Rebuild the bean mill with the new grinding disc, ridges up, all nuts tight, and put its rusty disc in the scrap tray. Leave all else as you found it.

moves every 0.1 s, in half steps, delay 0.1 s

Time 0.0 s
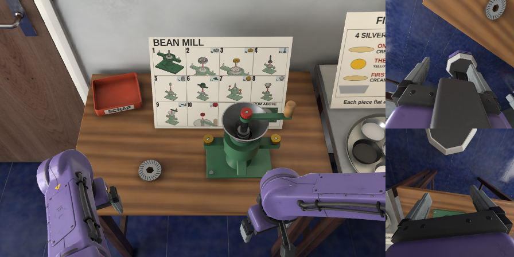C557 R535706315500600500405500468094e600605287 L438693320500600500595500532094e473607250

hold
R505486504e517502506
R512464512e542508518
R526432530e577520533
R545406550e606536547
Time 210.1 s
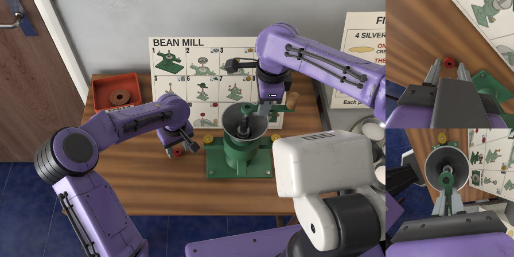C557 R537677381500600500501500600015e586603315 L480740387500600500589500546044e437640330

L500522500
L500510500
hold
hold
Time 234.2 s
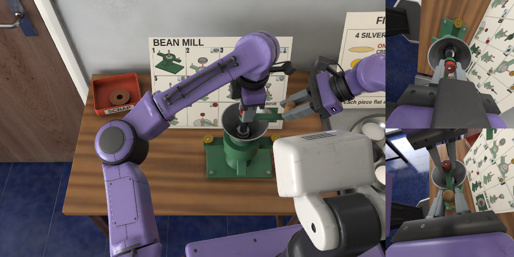C557 R550679380423564501502500600026e649631319 L527682381500600500511500599026e458659346

L500500500500554500500
hold
hold
hold
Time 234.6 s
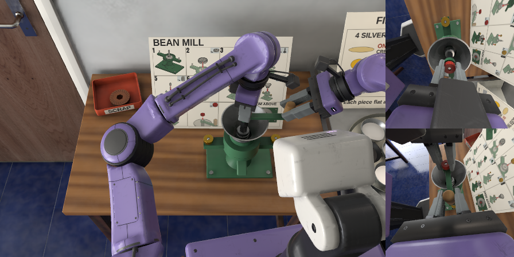C557 R550679380423564501502500600026e649631319 L527682381500600500534500594026e459661347

L500500498500450500510
L500500498498400500508e489462490
L500500500500362500500
L498498500500350500500
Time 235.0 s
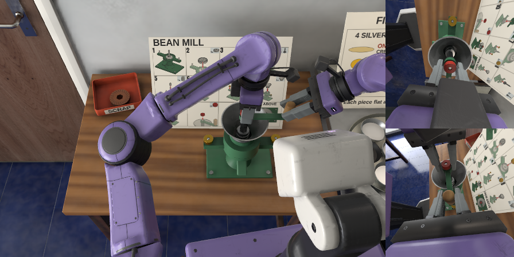C557 R550679380423564501502500600026e649631319 L528682380499600500490500600034e457656345

L498498500500348500500e487438478
L498498500500348500500
L498500502500348500500e496442475
L500500502502348500500
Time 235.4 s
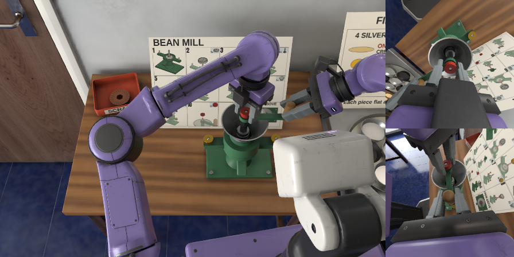C557 R550679380423564501502500600026e649631319 L528682380499600499416500555034e456645341

L500500500502348500500e503440470
L500498500502348500500
L498498500500348500500e511442467
L498498500500348500500
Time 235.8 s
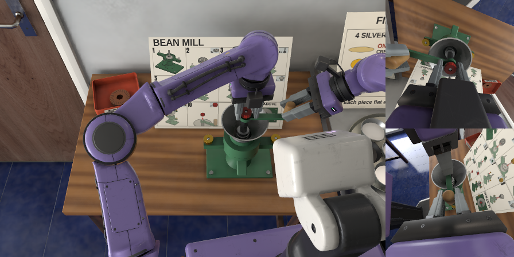C557 R550679380423564501502500600026e649631319 L528682380499600500405499468034e457635336

L498500500500348500500
L498500500502348500500e524444463
L498498502502350500500
L498498500500350500500
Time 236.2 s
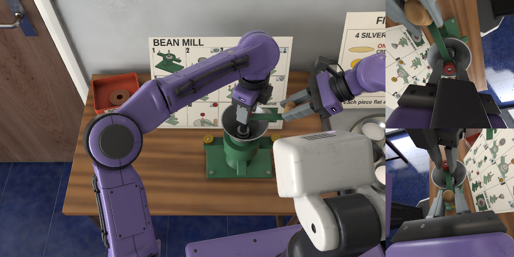C557 R550679380423564501502500600026e649631319 L528682380500600500466500406034e461625330

L498498500500348500500e537452459
L500500500500348500500
L500500502500348500500
L500500502500348500500
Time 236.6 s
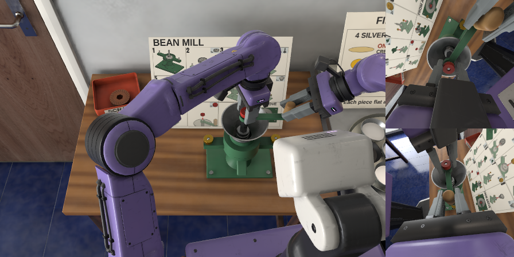C557 R550679380423564501502500600026e649631319 L528682380500600500552500414034e468617322

L498498500500348500500e553466458
L498498500502348500500
L498500500502348500500
L498500500500364500466e545486469
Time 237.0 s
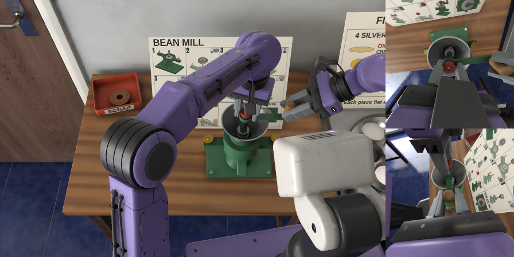C557 R550679380423564501502500600026e649631319 L528682380500600500599500487034e478611315

L500500500500448500500
L500500502500544500500e470512522
L500500500500616500500
L500500500498646498500
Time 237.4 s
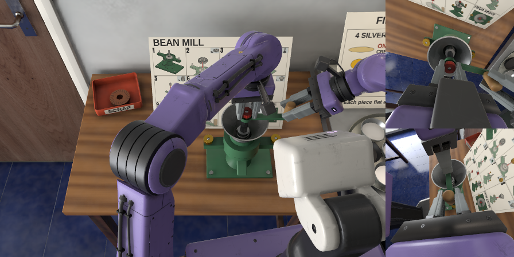C557 R551679380423564501502500600026e649631319 L527682380499600500599501489026e477612316

L500500500498654498500
L500500500498656500500e444538548
L500500500498656498500
L500500500498656498500
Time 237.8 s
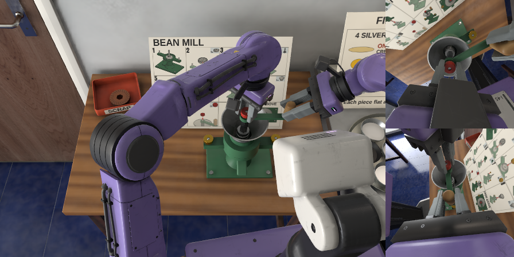C557 R551679380423564501502500600026e649631319 L527682381499600500554501416026e467617323

L502500500498656498500e454552545
L502500498498656500500
L502500498498654500500
L502500498498654500500e469560544
